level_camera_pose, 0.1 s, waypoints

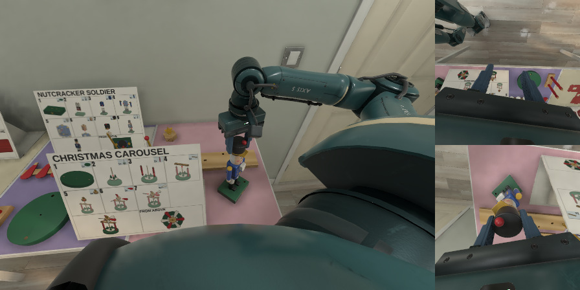R 61 355 329, 0 100 0, -91 0 -41, 47. L -423 227 -55, 0 100 1, -99 0 11, 55. Base. Head -34 47. Camera 606, 0 73 69, 100 0 0
R515589332500600500409500459047 L394557236500600501401500511055 B500500500 E500500

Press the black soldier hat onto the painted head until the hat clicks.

R515589332500600500409500459038 E501500
